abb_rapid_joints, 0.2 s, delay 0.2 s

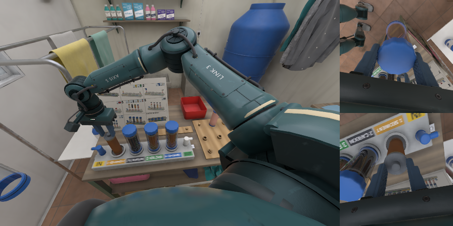R joints 107 7 -116 80 -68 70 -80, 488 0 182, 0 0 -100, 58 82 0, 34. L joints 125 52 -98 108 -63 102 151, 392 224 378, 0 0 -100, 100 6 0, 57. Torso joints 466. Base. Head -35 42. Camera 98 -47 560, 61 -42 -67, -57 -82 0
T_ROB_R: MoveAbsJ [107.1,7.3,-116.5,79.7,-67.6,70.3,-80.3], vmax, fine, tool0;
T_ROB_R: g_MoveTo 33.9;
T_ROB_L: MoveAbsJ [124.9,51.9,-98.1,108.4,-63.2,101.8,150.9], vmax, fine, tool0;
T_ROB_L: g_MoveTo 57.2;
Set_torso [465.7];
Set_base [0.0,0.0,0.0];
Set_head [-34.6,42.0];

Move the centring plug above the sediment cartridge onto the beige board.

T_ROB_R: MoveAbsJ [107.1,7.1,-116.8,80.0,-68.2,70.0,-79.8], vmax, fine, tool0;
T_ROB_R: g_MoveTo 0.0;
T_ROB_L: g_MoveTo 47.5;
Set_base [0.1,-0.1,0.0];
